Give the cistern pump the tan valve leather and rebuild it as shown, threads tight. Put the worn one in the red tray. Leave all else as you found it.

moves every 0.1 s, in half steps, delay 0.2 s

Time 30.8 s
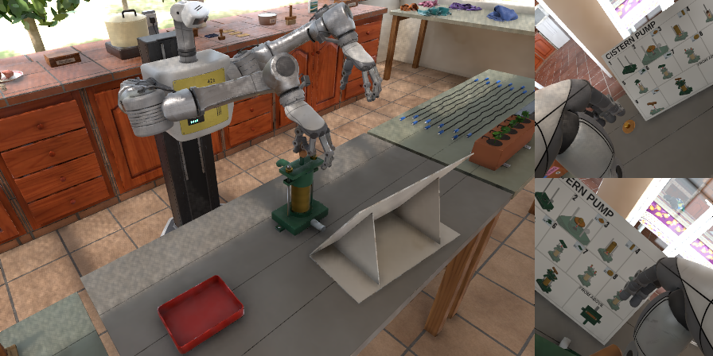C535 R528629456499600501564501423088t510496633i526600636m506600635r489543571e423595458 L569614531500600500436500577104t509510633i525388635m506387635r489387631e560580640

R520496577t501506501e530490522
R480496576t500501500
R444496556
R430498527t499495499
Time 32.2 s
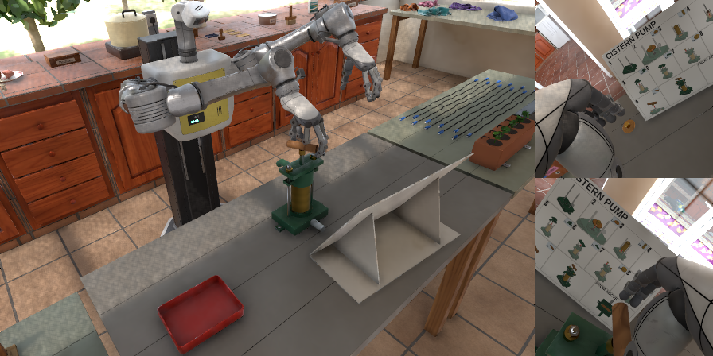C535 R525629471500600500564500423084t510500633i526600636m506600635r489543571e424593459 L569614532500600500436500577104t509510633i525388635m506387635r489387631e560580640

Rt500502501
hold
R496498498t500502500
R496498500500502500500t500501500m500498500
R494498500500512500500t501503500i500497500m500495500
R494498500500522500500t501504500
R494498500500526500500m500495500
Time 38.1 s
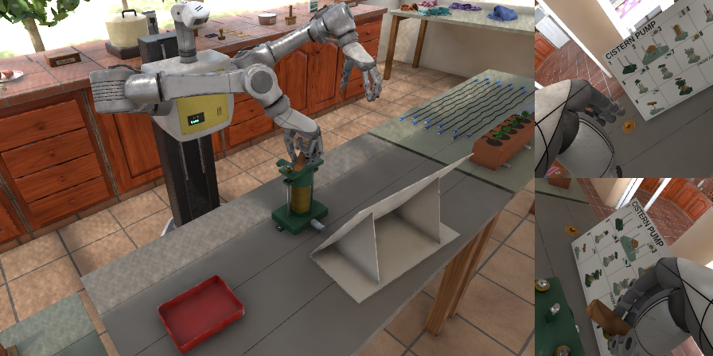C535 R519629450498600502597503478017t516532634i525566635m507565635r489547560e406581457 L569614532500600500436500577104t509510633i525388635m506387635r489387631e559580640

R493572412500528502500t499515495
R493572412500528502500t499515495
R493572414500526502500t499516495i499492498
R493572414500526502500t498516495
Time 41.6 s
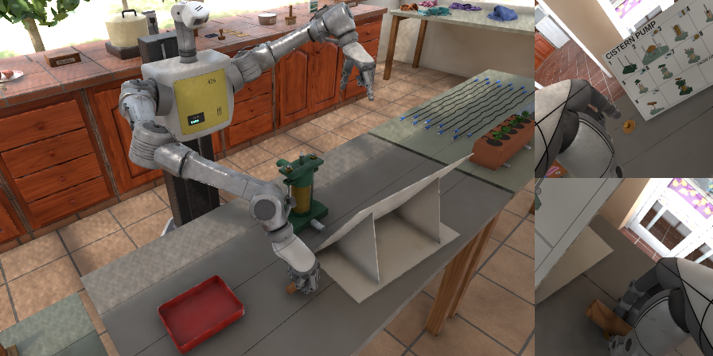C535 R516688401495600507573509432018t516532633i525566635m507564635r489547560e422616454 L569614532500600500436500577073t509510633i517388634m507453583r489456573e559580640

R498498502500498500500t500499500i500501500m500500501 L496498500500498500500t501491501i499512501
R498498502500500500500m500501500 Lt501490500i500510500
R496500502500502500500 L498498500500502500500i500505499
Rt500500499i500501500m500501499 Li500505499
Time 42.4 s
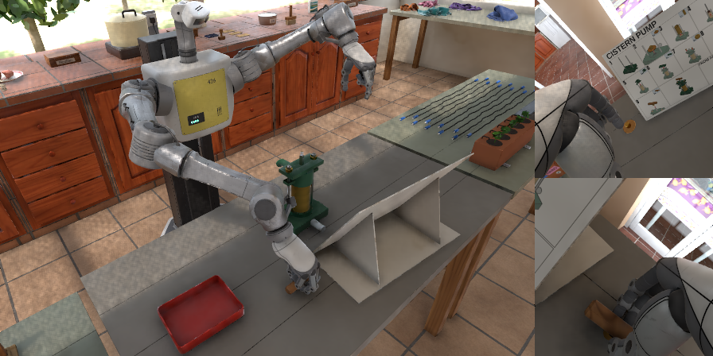C535 R516688401495600507572509432023t515529633i526569635m507567635r489547560e422616454 L569614532500600500435500576050t511497634i516408633m506453580r489457572e559580640

R481422542500488498500t499496500r500499506e461448489 L496496502500498500500t503490490i501510495
R473420562498482498500r500499506e447436488 Lt502490492i501510498
R468424577498476500500t500501501 L496496500500502500500t502490495i501506499
R464428583500474500500r500499503 Lt502492499i501505500
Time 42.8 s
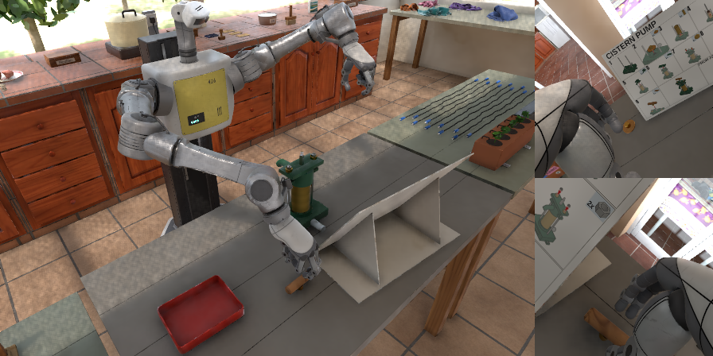C535 R515674406496600506576507435042t514521634i526579635m507579635r489545567e417608453 L569614532500600500435500576031t514484625i517421624m506453580r489457572e559580640

R467430587502474498500 L498500500500498500500t501494500
R466430585502474498500 Lt501496500i500503500
R464430585500472500500e452456504 L496498500500502498500t501495500
R465428587500472500500e456454507 Lt499501499i500504499m500500499r500500499
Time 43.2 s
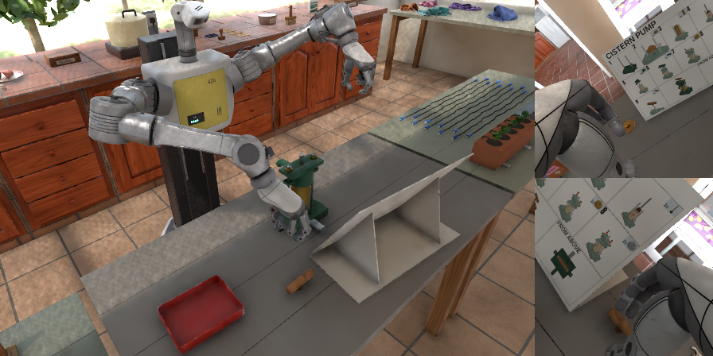C535 R508660423496600504586505450042t514522634i526580635m507580635r489543571e402596451 L569614532500600500435500576018t516474622i518427624m506453580r489457572e560580640

R467428589502472500500e461460509 L498498502500498500500t500496498i502509497m500500497r500500497
R467430587502474500500e463464509 Lt500499500i500501500m500500501r500500499
R466430585500474500500e465466511 L498498500500500500500i499497501m500500501r500500501
R465432587500472498500e467464513 Lm500500502
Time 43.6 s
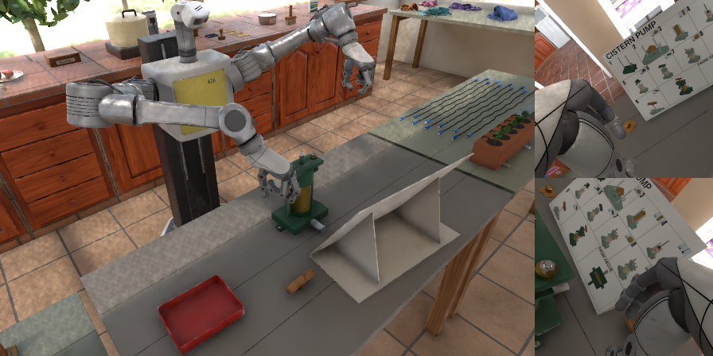C535 R502645441497600502594504467042t514522635i526580635m507580635r489543571e392587452 L569614532500600500435500576012t516471621i519433622m507453578r489457570e560580640

R463438591502470498500e467472511
R461444595502470500500e471476510
R461452597502470500500e475478510
R461456599500470498500e475478512
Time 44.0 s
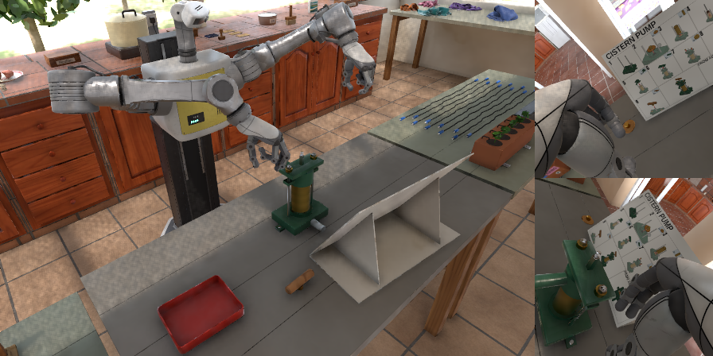C535 R495632459498600500599502486042t514522635i526580635m507580635r489543571e383580455 L569614532500600500436500576014t516471622i518428624m507453580r489457571e560580639

R461454599500468498500
R463458591502470498500
R470464577502476500500
R480478552502484500500
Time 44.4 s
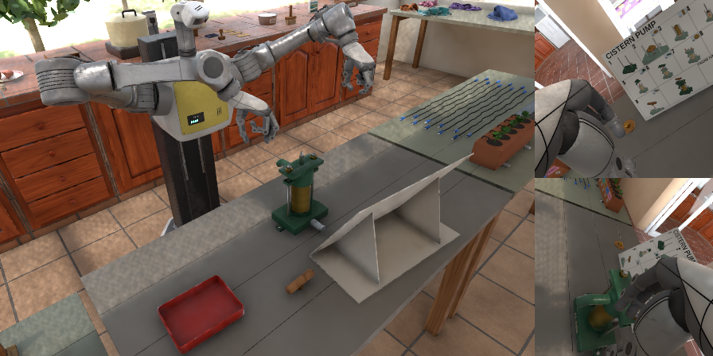C535 R488623478500600499600500508042t514522635i526580635m507580635r489543571e377575458 L569614532500600500436500576014t516471622i518428624m507453580r489457571e560580639

R490490525
hold
hold
hold
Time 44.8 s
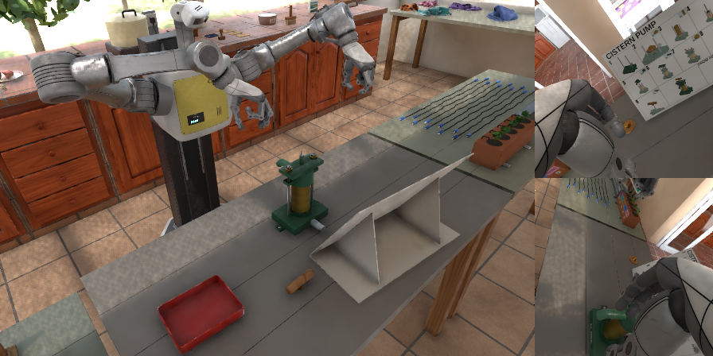C535 R485619487501600499599500517042t514522635i526580635m507580635r489543571e375573459 L569614532500600500436500576014t516471622i518428624m507453580r489457571e560580639

B501497497
B505489488
B509477476
B514466463
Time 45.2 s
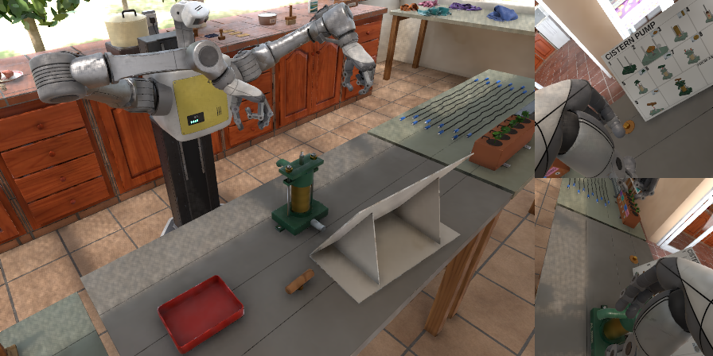C535 R484619487500600499599500516042t514522635i526580635m507580635r489543571e374573459 L568614530500600500436500577014t516471622i518428624m507453580r489457571e560580639

B517456452
B520448443
B522441437
B523437433
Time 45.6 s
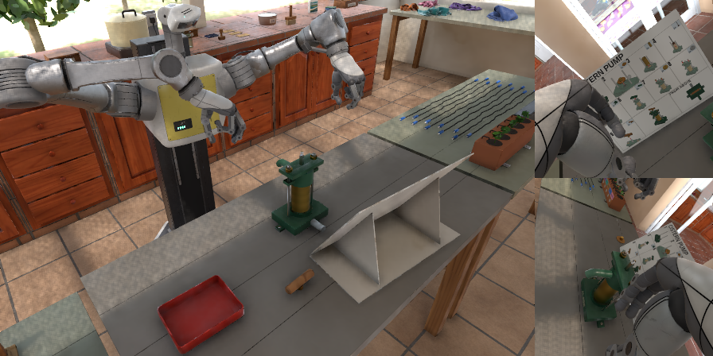C535 R463620464500600500600500505042t514522635i526580635m507580635r489543571e354573451 L551615498500600500445500584014t516471622i518428624m507453580r489457571e556580612

B523436431
B522437432
B522440435
B520446441
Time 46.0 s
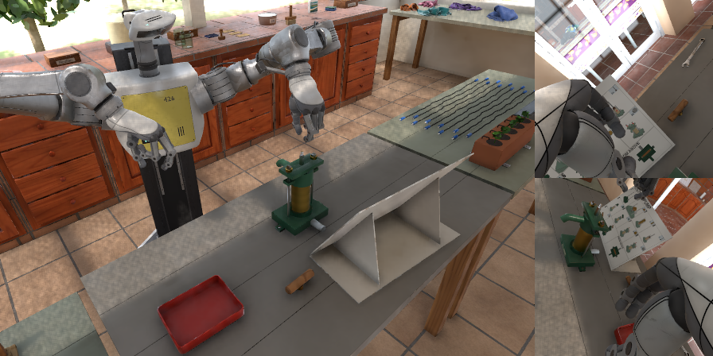C535 R421620435500600500599500486042t514522635i526580635m507580635r489543571e313573443 L515614451500600500462500593014t516471622i518428624m507453580r489457571e542580563

B517454450
B514464461
B510475472
B506487485
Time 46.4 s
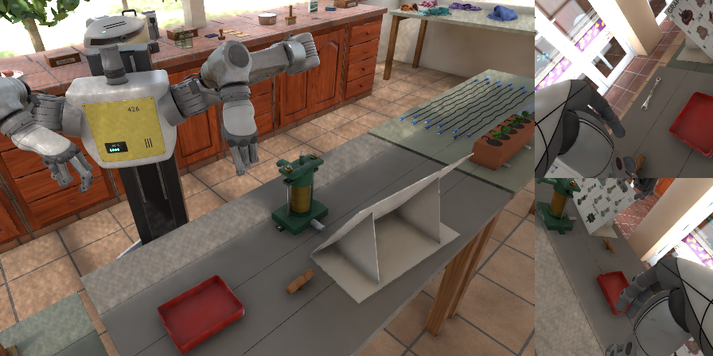C535 R383620417500600500595500470042t514522635i526580635m507580635r489543571e276573442 L477614418500600501477499597014t516471622i518428624m507453580r489457571e522580522

hold
hold
hold
hold
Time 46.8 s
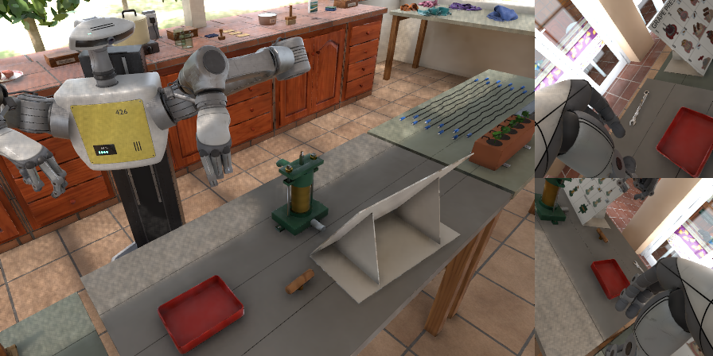C535 R374619414500600499594500467042t514522635i526580635m507580635r489543571e264573443 L469614411500600500481500598014t516471622i518428624m507453580r489457571e514580510

hold
hold
hold
hold
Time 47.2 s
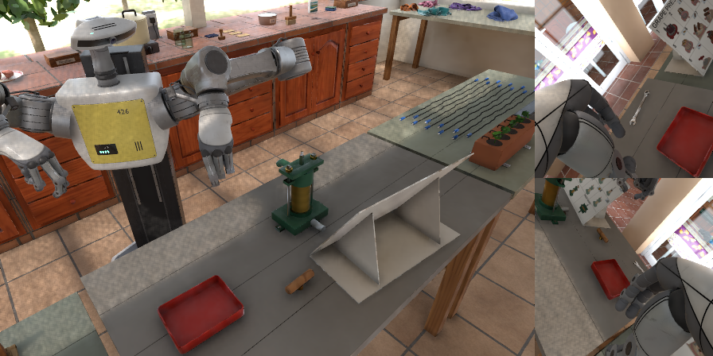C535 R374620413500600500594500467042t514522635i526580635m507580635r489543571e264573443 L469614411500600500481500598014t516471622i518428624m507453580r489457571e514580510

hold
hold
L504524474498494502500
L512550445496486502500
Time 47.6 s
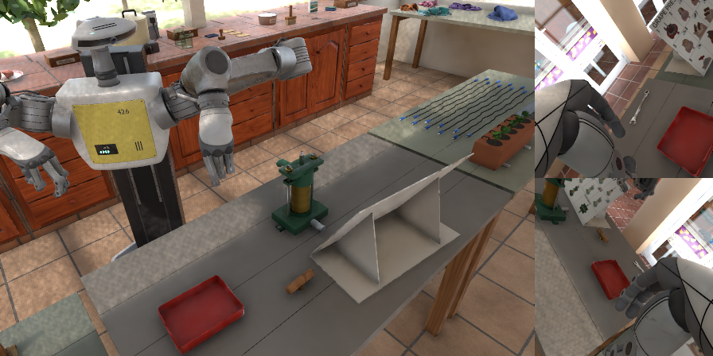C535 R375620414500600499594500467042t514522635i526580635m507580635r489543571e265573443 L469614412500600500481500598014t516471622i518428624m507453580r489457571e514580510

L516568425496482504500
L518572420496480504500
L518572420494480504500
L516572423494480502500e485532435
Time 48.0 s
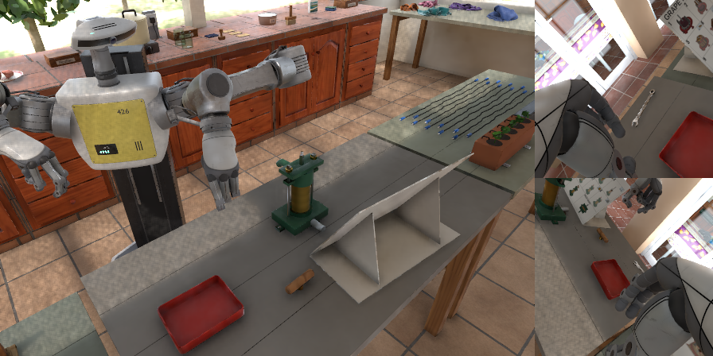C535 R375620413500600499594500467042t514522635i526580635m507580635r489543571e265573443 L472625400497600499472500596014t516471622i518428624m507453580r489457571e513583503

L516572423494480502500e481532433
L516572421492480503500
L518574418492480505500
L518574420492480505500
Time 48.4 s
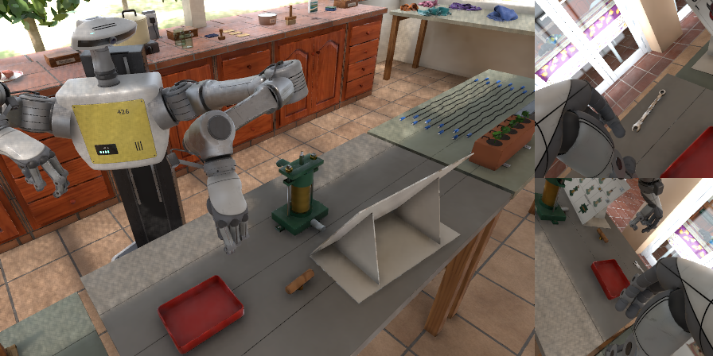C535 R375619414500600499594500467042t514522635i526580635m507580635r489543571e265573443 L475640383495600496459501591014t516471622i518428624m507453580r489457571e510589490

L518572420494480502500
L518572420494480502500e463548431
L518574420492480503500e459550433
L518572420492480503500
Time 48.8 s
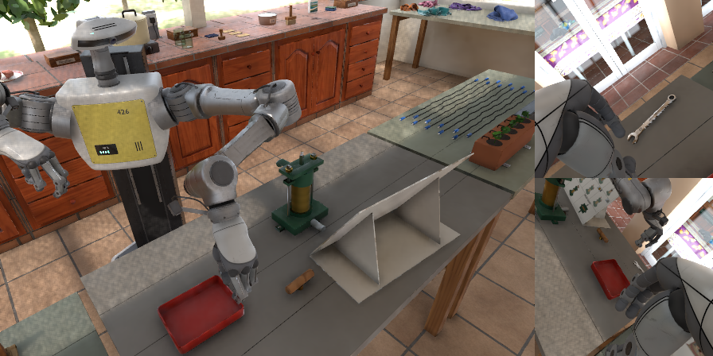C535 R375620414500600499594500467042t514522635i526580635m507580635r489543571e264573443 L479655366493599493446502584014t516471622i518428624m507453580r489457571e505599477

L516574421492480503500
L516572421492478503500
L518572420492478503500
L518570422494480502500
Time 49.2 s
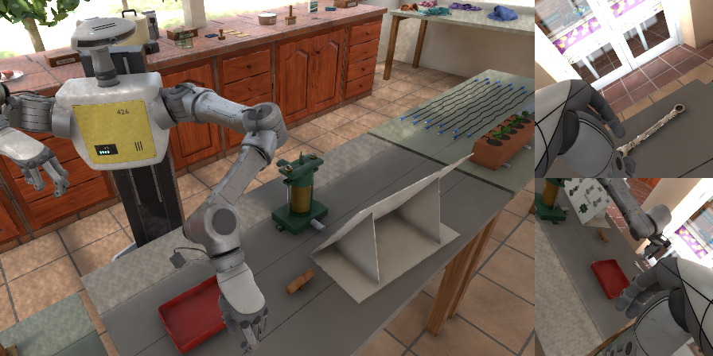C535 R374620414500600499594500467042t514522635i526580635m507580635r489543571e264573443 L482671349491599489435503576014t516471622i518428624m507453580r489457571e496609463

L513562435494484502500
L508550453494488500500
L506526477494492498500
L502508496496496498500
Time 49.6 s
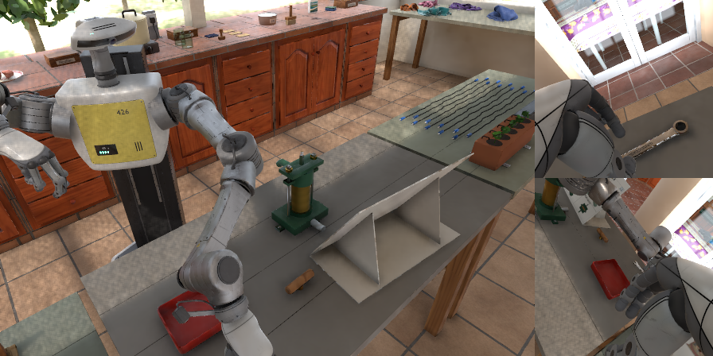C535 R374620413500600499594500467042t514522635i526580635m507580635r489543571e264573443 L485684334489598485426502567014t516471622i518428624m507453580r489457571e479623450

L500498502
hold
hold
hold
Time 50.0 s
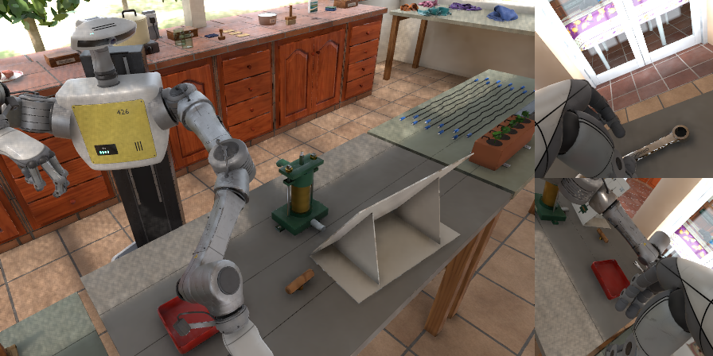C535 R374619414500600499594500467042t514522635i526580635m507580635r489543571e264573443 L486687332490598483425503566014t516471622i518428624m507453580r489457571e474627447

hold
Rt501505500i500497500m500496500 L500516506
Rt501506500i500495500m500495500 L503534508e488520497
Rm500495500 L503540508
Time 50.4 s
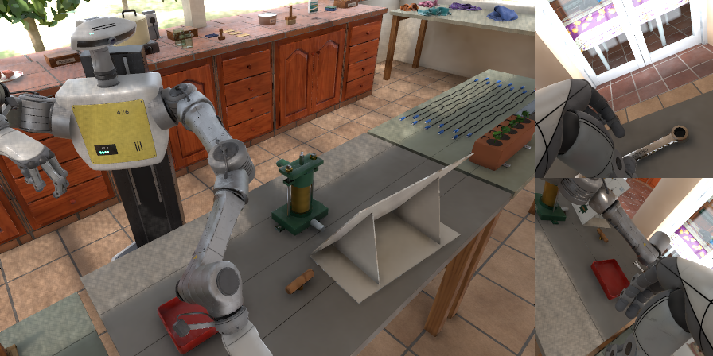C535 R374620414500600499594500467042t514522635i526579635m507580635r489543571e264573443 L486687331490598483425504566014t516471622i518428624m507453580r489457571e474627447

Rt500503499i500499500m500499500 L500528506
Rt501508498i500497499m500496499r500500499 L498514506
Rt500499500i500499500m500499500r500500501
Rt500498500
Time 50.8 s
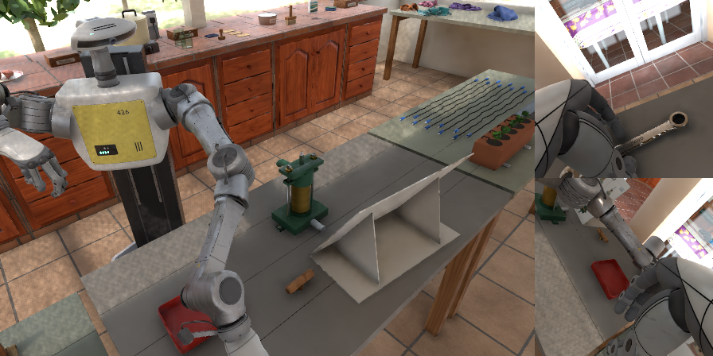C535 R374620414500600499594500467031t515528634i526575635m507575635r489543571e264573443 L486695332490598483425504566014t516471622i518428624m507453580r489457571e473630447

Rt499496501r500500501
Lt500499501i500502500
Lt501496501i501505500
hold
Lt501495500i501505500
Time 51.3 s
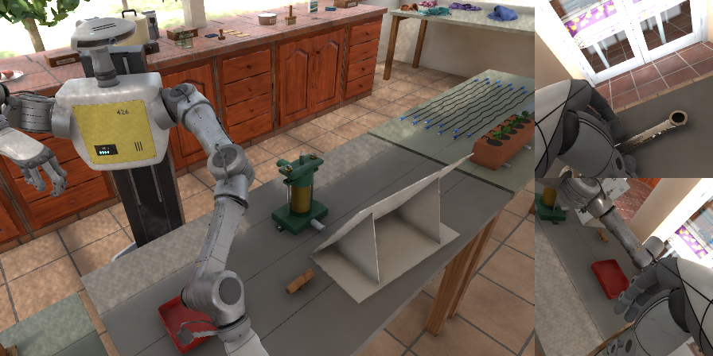C535 R374620414500600499594500467030t515528634i526574635m507574635r489543572e264573443 L486695332490598483425504565013t516470622i518428624m507453580r489457571e473631447

Lt501495500i500505500
Lt501495500i500505500
Lt501496500i500505500
Lt501495500i501505500
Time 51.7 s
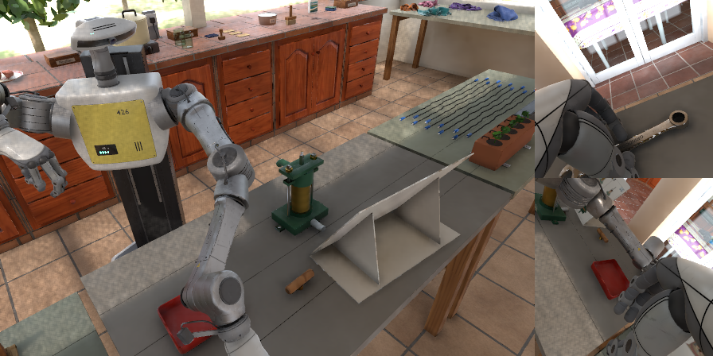C535 R374620414500600499594500467030t515527634i526574635m507574635r489543572e264573443 L486695332490598483425504565005t517465622i519434624m507453580r489457571e473631447

Lt500499500i500501500
Lt500497499i500504498m500500499r500500499
Lt500496498i500504497m500500497r500500497
L498492504t501495498i501506497m500500496
L498480504i501505498r500500497
L496462506m500500497r500500497
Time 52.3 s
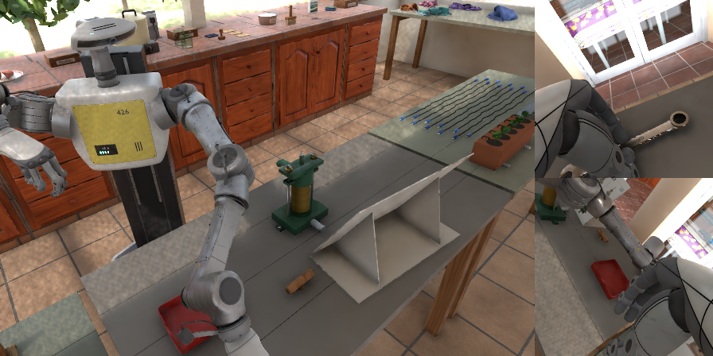C535 R374620414500600499594500467030t515527634i526574635m507574635r489543572e264573443 L487695332490598483425504565000t518461622i519437623m507453579r489457570e473631447

L493446511t501495498m500500497r500500497
L489434519500502500500t500495499m500500497r500500497
L484428525500506500500i501505498m500500497r500499497e531450518
L479430536500518500500t501494498m500500497r500499497
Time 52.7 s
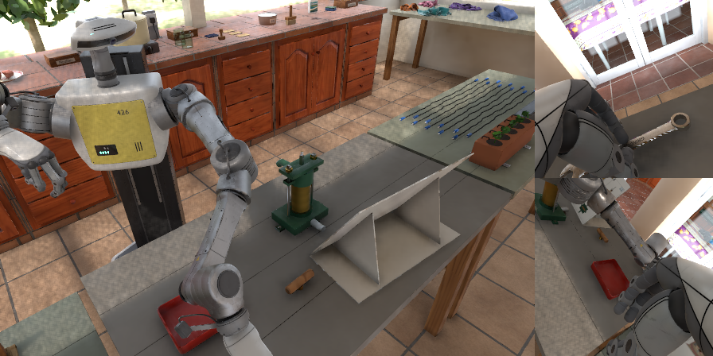C535 R374620413500600500594500467030t515527634i526574635m507574635r489543572e264573443 L486689333490598483424504565000t518461622i519438623m507453575r489456566e476627448

L473440546500530500500i501506497m500500497r500499497
L472452552500538500500m500500497
L472462550500540500500m500499498r500499498
L472466548500540500500m500499498
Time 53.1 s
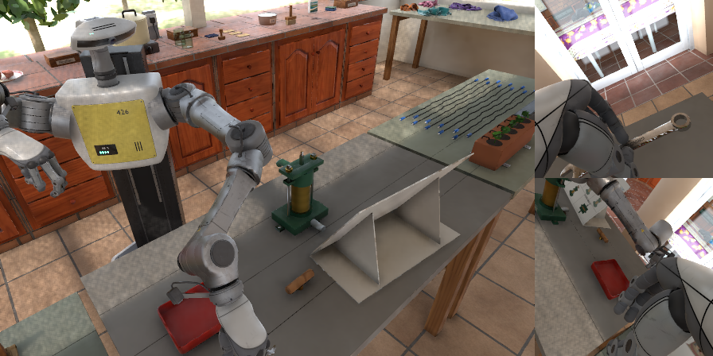C535 R374620414500600500594500467030t515527634i526574635m507574635r489543572e264573443 L482675339489598484432505574000t518460622i519438624m507453571r489455563e487616455

L472468548500540502500
L472466550498540502500
L472468550498540500500
L472466548500540500500e525472536
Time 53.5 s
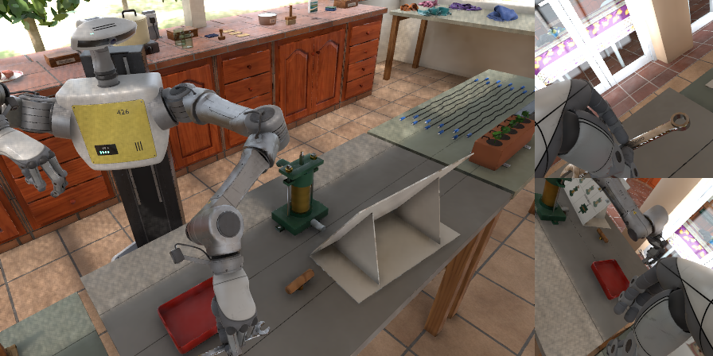C535 R374620414500600500594500467030t515527634i526574635m507574635r489543572e264573443 L476668349486598486455506589000t518460622i519438624m507452568r489454561e498611465

L472468548500540502500m500499500r500499499e521470533
L472466548500540502500
L472468548498540500500
L472466548498540500500
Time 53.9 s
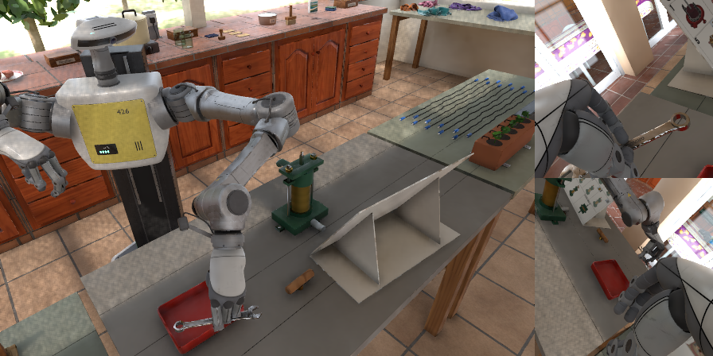C535 R375619414500600499594500467030t515527634i526574635m507574635r489543572e264573443 L470662359483598489482507598000t518460622i519438624m507452568r489454560e505605474

L472466548500540502500
L472466548500540502500
L472466548498540502500
L472466548498540502500
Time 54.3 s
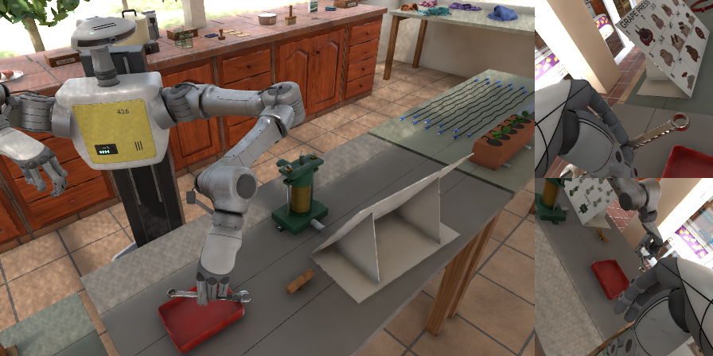C535 R375620414500600499594500467030t515527634i526574635m507574635r489543572e264573443 L465656369481598493509508599000t518460622i519438624m507451568r489454560e509601481

L470466548500540502500
L470468548500540500500
L469468546500540500500
L469466546500540502500
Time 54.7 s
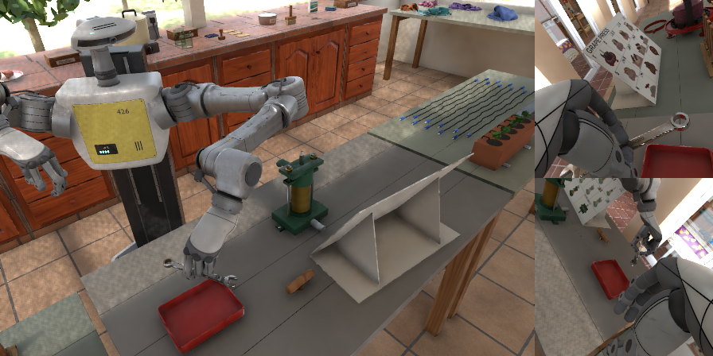C535 R375620414500600499594500467030t515527634i526574635m507574635r489543572e264573443 L459650379479598498536510593000t518460622i519438624m507451568r489454560e511599486

L472466548500540502500e500500502
L472466548500540502500e498498498
L472466548500540502500e498500496
L469466546500540502500e495502490
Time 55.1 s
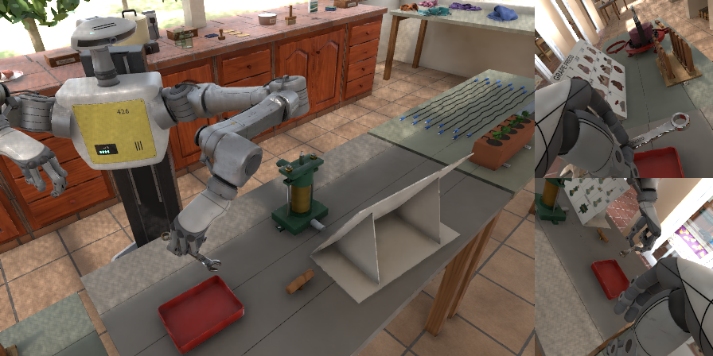C535 R375620414500600500594500467030t515527634i526574635m507574635r489543572e264573443 L454644389479598503560511579000t518460622i519438624m507451568r489454560e512599488

L469468546500540504500e495502490
L469468546500540504500
L469466546500540502500
L470466548500540502500
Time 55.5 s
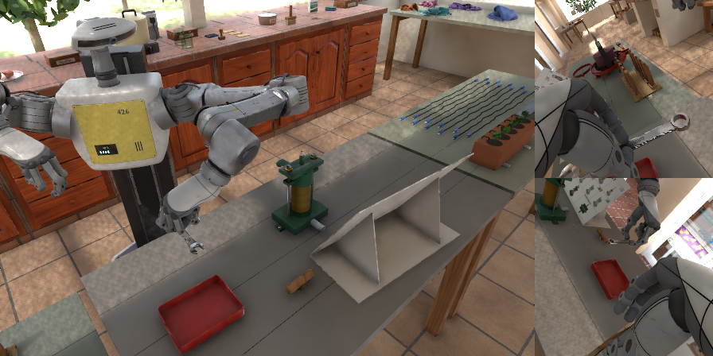C535 R375620414500600499594500467030t515527634i526574635m507574635r489543572e264573443 L448637399479598508580512559000t518460622i519438624m507451568r489454560e512598489

L470468548502540502500
L469468546502540502500
L467468547500540504500
L469466546500540504500e484492475
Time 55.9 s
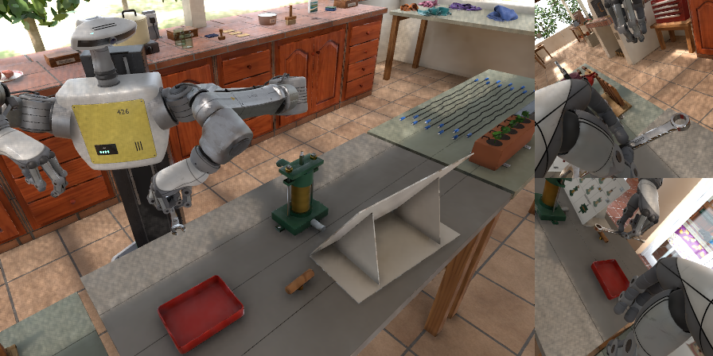C535 R375620414500600499594500467030t515527634i526574635m507574635r489543572e264573443 L443631409481597513593513535000t518460622i519438624m507451568r489454560e511598487

L469468546502540502500
L469468544502538502500
L473472540500534502500
L484482525500520502500
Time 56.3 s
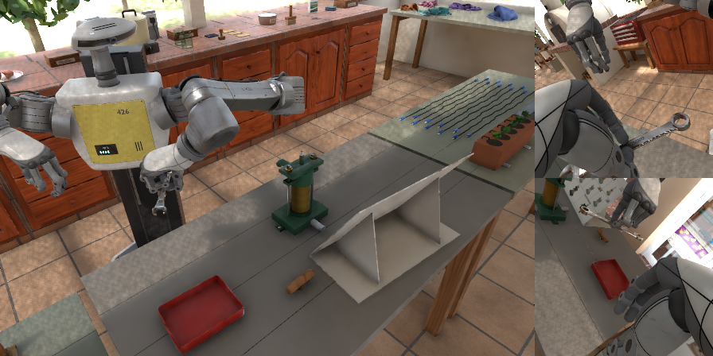C535 R375620414500600499594500467030t515527634i526574635m507574635r489543572e265573443 L437625418484597517599515508000t518460622i519438624m507451568r489454560e509597484

hold
L496498504502502500500
L498498502
hold
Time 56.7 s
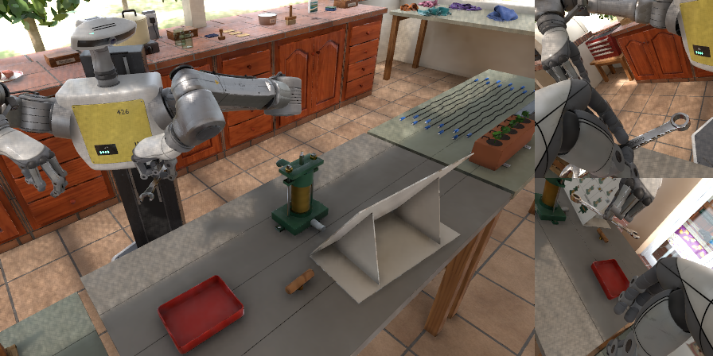C535 R374620414500600499594500467030t515527634i526574635m507574635r489543572e265573443 L434621424486597520599516493000t518460622i519438624m507451568r489454560e507596481

hold
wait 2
L496498502
hold
hold
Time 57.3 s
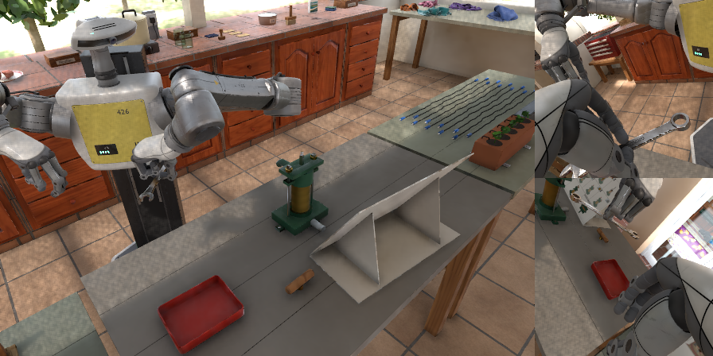C535 R374620414500600499594500467030t515527634i526574635m507574635r489543572e264573443 L434621424486597520599515492000t518460622i519438624m507451568r489454560e507596481

hold
B499502503
B496510512
B491521524
B485532537
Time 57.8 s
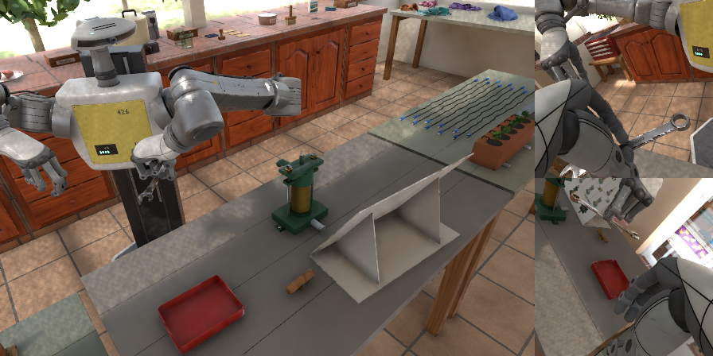C535 R375620414500600499594500467030t515527634i526574635m507574635r489543572e265573443 L433621424486597520599515493000t518460622i519438624m507451568r489454560e507596481

B480542549
B476550559
B473556566
B471559570
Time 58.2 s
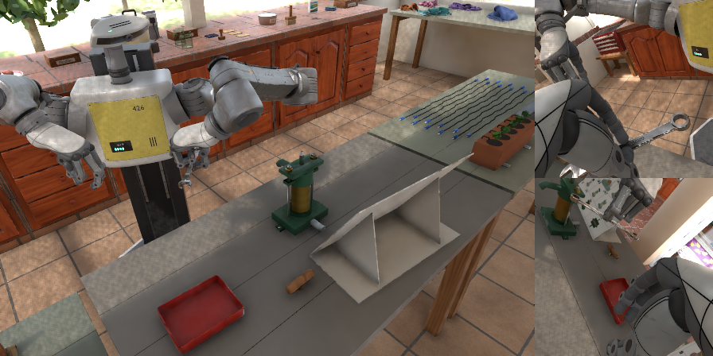C535 R398620422500600500597500476030t515527634i526574635m507574635r489543572e286573441 L455621439485597519599515502000t518460622i519438624m507451568r489454560e524596503

B470561572
B470560572
B472558569
B474553563
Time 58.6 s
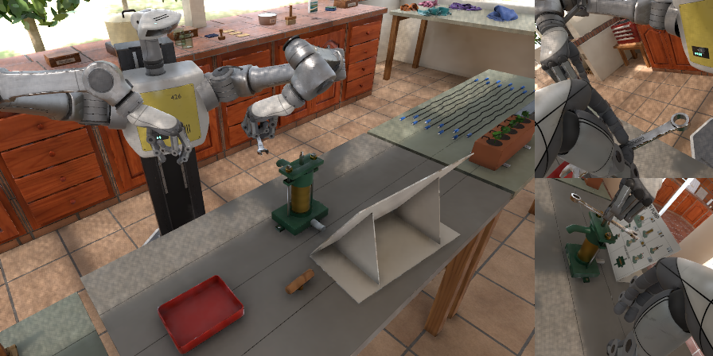C535 R442620448500600500600500496030t515527634i526574635m507574635r489543572e329573444 L496621475481597516596515522000t518460622i519438624m507451568r489454560e549596551

B478546554
B482537544
B488527532
B493515519
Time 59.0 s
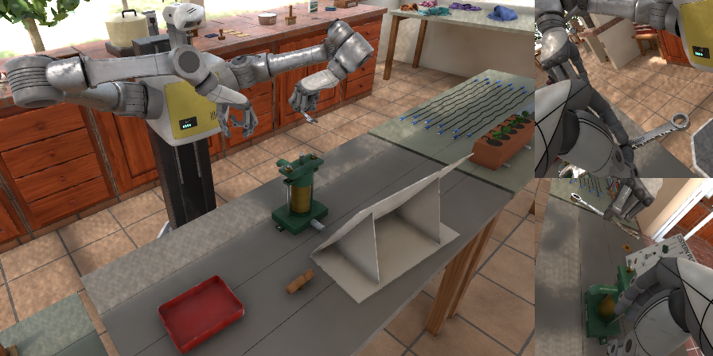C535 R479619479500600499599500514030t515527634i526574635m507574635r489543572e367573453 L526621515478597511591516539000t518460622i519438624m507451568r489454560e564596599

hold
hold
hold
hold
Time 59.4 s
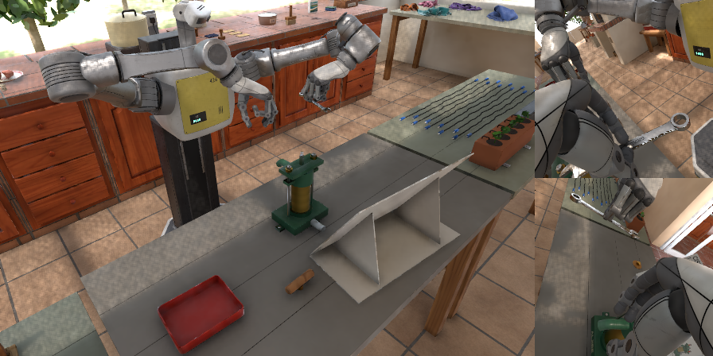C535 R489619490500600499598500520030t515528634i526574635m507574635r489543572e379573458 L534621529477597510588516545000t518460622i519438624m507451568r489454560e567596615

hold
hold
hold
hold
